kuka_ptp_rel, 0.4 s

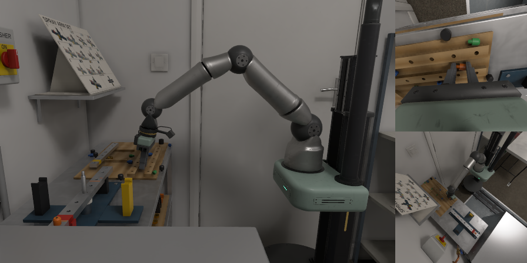R joints -10 43 -7 83 5 44 4, 676 48 32, 18 -1 -98, 5 100 0, 22. Torso joints 347. Base. Camera 478 1070 403, -1 -97 -23, -100 1 1

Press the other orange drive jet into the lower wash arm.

PTP_REL {A1 1.33, A2 -0.83, A3 7.27, A4 -1.86, A5 -2.80, A6 4.21, A7 -19.09}
GRIP(0.4)
